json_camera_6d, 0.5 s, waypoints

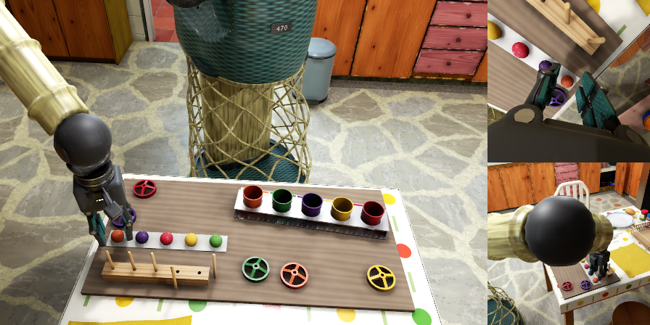R -261 133 782, -1 73 68, -95 19 -23, 40. Camera 1401, 2 -73 -68
{"arm": {"position": [-0.261, 0.133, 0.782], "rotation": [0.298, 0.652, -0.697, -0.954, 0.193, -0.228], "gripper": 0.040}}

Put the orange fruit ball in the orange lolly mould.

{"arm": {"position": [-0.261, 0.155, 0.801], "rotation": [0.298, 0.652, -0.697, -0.954, 0.193, -0.228], "gripper": 0.040}}
